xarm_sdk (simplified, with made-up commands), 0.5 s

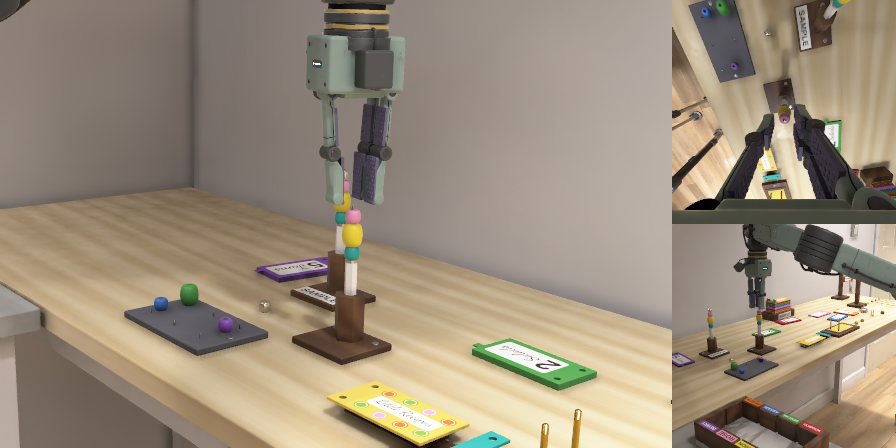R 759 -157 170, 0 0 -100, 74 -67 0, 25. Camera -115 -447 343, 92 32 -23, 34 -94 3
arm.set_servo_cartesian([759.1, -156.7, 170.4, 179.9, 0.1, 48.1])
arm.set_gripper_position(175)

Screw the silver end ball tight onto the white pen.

arm.set_servo_cartesian([795.5, -84.0, 134.6, 179.9, 0.1, 62.5])
